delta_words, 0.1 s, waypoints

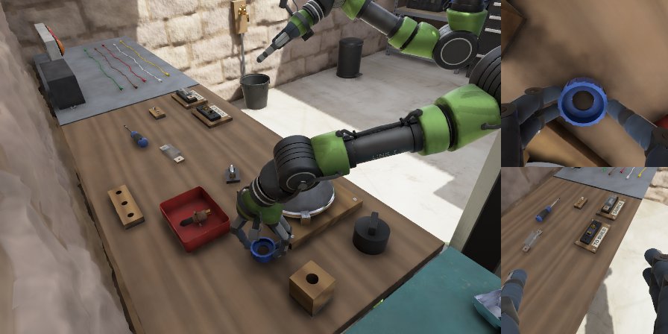R 40 306 1002, -70 65 30, 39 0 92, 126, tips 0 -75 146, 12 74 147, -12 74 147. L -11 553 464, 0 100 0, -97 0 24, 48, tips 0 32 145, 12 -33 146, -12 -33 147. Camera 589, -4 59 80, 100 7 0

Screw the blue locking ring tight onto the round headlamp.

R near 1 L right 10 up 50 away 20 tipaway 0 close 15t500484496i500514497m500515497
